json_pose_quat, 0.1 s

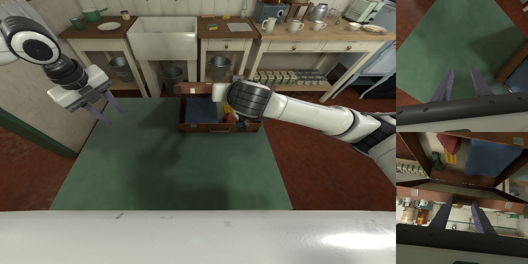R 570 -104 244, 85 1 -52, -1 100 0, 50. L 464 304 201, 18 0 -98, 75 -65 14, 45. Base. Head 0 55. Camera 143 0 560, 57 0 -82, 0 -100 0
{"right": {"position": [0.570, -0.104, 0.244], "rotation": [0.490, -0.002, 0.872, 0.002], "gripper": 0.050}, "left": {"position": [0.464, 0.304, 0.201], "rotation": [0.038, 0.905, 0.417, 0.079], "gripper": 0.045}, "base": [0.000, 0.000, 0.000], "head": [0.000, 0.960]}

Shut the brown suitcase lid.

{"right": {"position": [0.566, -0.105, 0.242], "rotation": [0.490, 0.000, 0.872, 0.000], "gripper": 0.047}, "left": {"position": [0.463, 0.303, 0.201]}}
